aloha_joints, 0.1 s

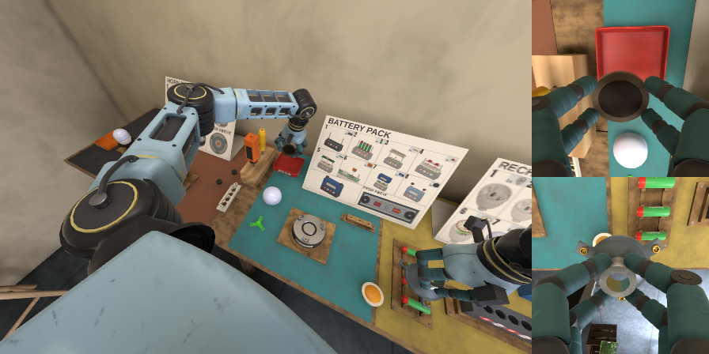R joints 86 53 -84 123 -90 94 -36, 394 -162 197, 0 0 -100, 26 -96 0, 10, tips 19 -16 129, 19 11 130, -19 10 130, -19 -13 130. L joints 90 47 -101 77 -101 78 -44, 583 342 133, 13 20 -97, 25 -95 -16, 44, tips 19 30 131, 19 -30 131, -19 -30 131, -19 30 131. Torso joints 722. Base. Head 41 50. Camera 112 51 615, 48 42 -77, 66 -75 0
[1.578, 0.825, -1.771, 1.337, -1.765, 1.369, -0.775, 0.39, 0.019, 0.030, 0.131, 0.019, -0.030, 0.131, -0.019, -0.030, 0.131, -0.019, 0.030, 0.131, 1.506, 0.924, -1.467, 2.140, -1.578, 1.632, -0.625, 0.09, 0.019, -0.016, 0.129, 0.019, 0.011, 0.130, -0.019, 0.010, 0.130, -0.019, -0.013, 0.130, 0.722, 0.000, 0.000, 0.000, 0.723, 0.879]

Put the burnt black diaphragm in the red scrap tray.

[1.544, 0.752, -1.769, 1.191, -1.777, 1.322, -0.812, 0.26, 0.019, 0.027, 0.130, 0.019, -0.026, 0.131, -0.019, -0.026, 0.130, -0.019, 0.027, 0.131, 1.506, 0.925, -1.466, 2.142, -1.577, 1.633, -0.624, 0.00, 0.019, -0.008, 0.127, 0.020, -0.008, 0.121, -0.018, -0.008, 0.120, -0.018, 0.010, 0.118, 0.722, 0.000, 0.000, 0.000, 0.721, 0.879]
